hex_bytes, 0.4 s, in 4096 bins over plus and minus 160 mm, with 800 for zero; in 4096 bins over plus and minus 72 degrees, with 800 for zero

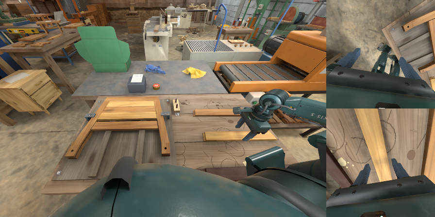R 381 458 282, -1 100 -1, 0 1 100, 62. L -405 232 18, 0 100 1, 68 0 73, 110. Base. Head -17 46. Camera 501, 0 72 69, 100 0 0

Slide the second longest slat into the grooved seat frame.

7ED7FF8B68018017F2709800800800800800800000800800800800800
